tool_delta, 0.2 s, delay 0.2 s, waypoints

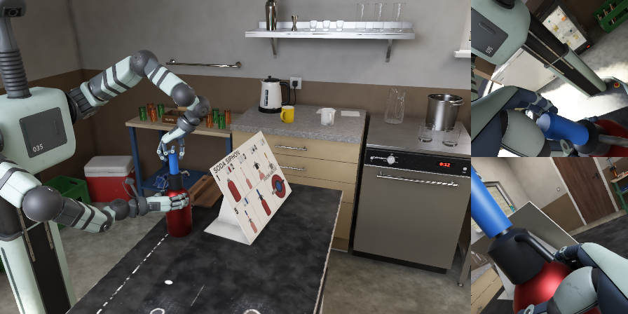R -229 630 1128, 41 14 90, 91 1 -42, 74, tips 14 -1 105, 19 82 105, 5 89 105, -9 92 102. L -223 490 1135, -1 100 0, 100 1 9, 36, tips 13 -15 105, 20 -64 106, 5 -64 105, -9 -34 55. Base. Camera 788, -1 40 92, 100 2 0

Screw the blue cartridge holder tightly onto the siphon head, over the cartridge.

R494500500501499500485t493533497i497485502m500489501r501489503 L498500502500500511485t500494500i500508500m500508500r500500500 B500500500
